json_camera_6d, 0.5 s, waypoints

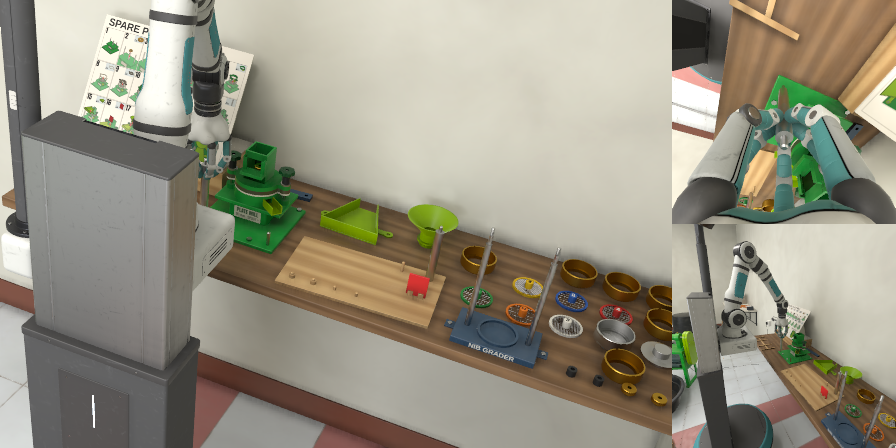R -298 -122 1931, -11 83 54, 77 -27 58, 14, tips 0 -15 147, 14 -5 147, 9 12 146, -9 13 147, -15 -5 146. Base. Camera 1119, 13 -84 -53
{"arm": {"position": [-0.298, -0.122, 1.931], "rotation": [-0.625, -0.482, 0.614, 0.773, -0.268, 0.576], "gripper": 0.014, "thumb": [0.000, -0.015, 0.147], "index": [0.014, -0.005, 0.147], "middle": [0.009, 0.012, 0.146], "ring": [-0.009, 0.013, 0.147], "little": [-0.015, -0.005, 0.146]}, "base": [0.000, 0.000, 0.000]}

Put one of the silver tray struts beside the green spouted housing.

{"arm": {"position": [-0.300, -0.105, 1.942], "rotation": [-0.622, -0.483, 0.616, 0.774, -0.263, 0.576], "gripper": 0.000, "thumb": [0.000, -0.002, 0.139], "index": [-0.004, 0.001, 0.135], "middle": [-0.002, -0.003, 0.136], "ring": [0.004, -0.003, 0.135], "little": [0.001, 0.001, 0.136]}, "base": [0.000, 0.000, 0.000]}
